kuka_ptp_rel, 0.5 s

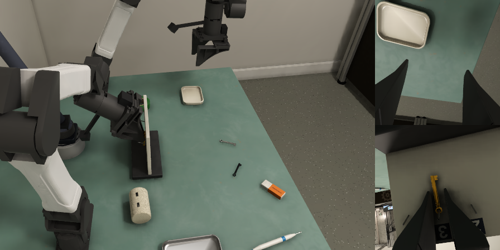R joints 80 -12 130 45 142 70, 212 -66 93, 80 4 -59, -4 100 1, 18. L joints 0 27 74 82 88 4, 398 292 112, -4 -3 -100, -7 100 -2, 75. Camera 247 -731 722, 10 74 -66, 99 -10 4

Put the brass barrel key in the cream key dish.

R: PTP_REL {A1 -0.18, A2 0.06, A3 -0.13, A4 0.42, A5 -0.22, A6 0.03}
R: GRIP(0.0)
